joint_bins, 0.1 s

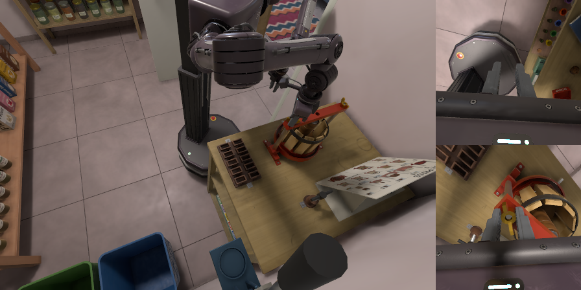R joints 138 41 -126 120 -71 29 -24, 417 -181 1026, 0 0 -100, -12 99 0, 21. L joints 89 58 -126 131 -61 -24 -143, 279 213 773, 0 0 -100, 86 -50 0, 22. Torso joints 702. Base. Camera 343 -718 1618, -17 45 -87, 88 46 6

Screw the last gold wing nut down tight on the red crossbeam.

124 129 133 127 124 126 166 0 128 128 128 128 128 128 128 51 128 128 128 128
